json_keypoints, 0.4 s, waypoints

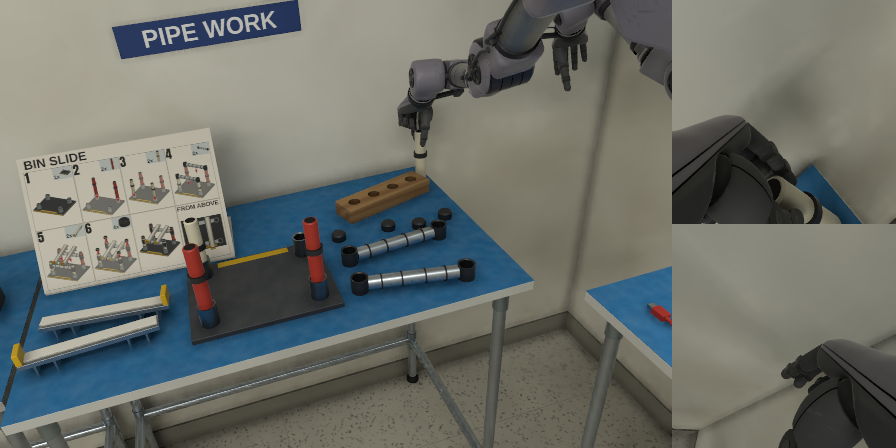R 606 -246 1098, -6 -19 -98, 86 -50 4, 96, tips 15 -12 123, 26 105 124, 5 106 125, -16 106 122, -40 102 103. L 690 107 980, 0 0 -100, -98 17 0, 21, tips 14 -27 124, 22 -62 126, 5 -64 125, -11 -40 63, -27 -38 57. Base. Camera -518 669 1558, 82 -21 -53, -30 -95 -9
{"right": {"points": [613.8, -222.7, 1215.9, 556.1, -216.7, 1095.9, 656.1, -275.2, 1101.0], "thumb": [15.0, -12.1, 123.1], "index": [25.9, 105.4, 124.4], "middle": [5.0, 106.3, 125.3], "ring": [-16.1, 106.2, 121.7], "little": [-39.7, 102.0, 103.2]}, "left": {"points": [690.0, 107.4, 1100.3, 670.4, 110.6, 980.3, 710.4, 103.5, 980.4], "thumb": [13.9, -27.4, 124.2], "index": [21.8, -61.9, 125.8], "middle": [5.0, -64.1, 125.2], "ring": [-11.4, -40.0, 63.3], "little": [-27.1, -37.7, 57.1]}, "base": [0.0, 0.0, 0.000]}

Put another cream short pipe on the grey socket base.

{"right": {"points": [613.9, -222.7, 1216.0, 556.2, -216.7, 1096.0, 656.2, -275.2, 1101.0]}, "left": {"points": [684.5, 117.2, 1159.4, 672.1, 119.2, 1039.4, 697.6, 114.7, 1039.4], "thumb": [17.5, -48.3, 118.5], "index": [20.8, -48.9, 121.8], "middle": [5.0, -55.9, 122.1], "ring": [-11.4, -40.1, 58.5], "little": [-27.1, -37.7, 54.3]}, "base": [-0.1, 0.2, 0.000]}
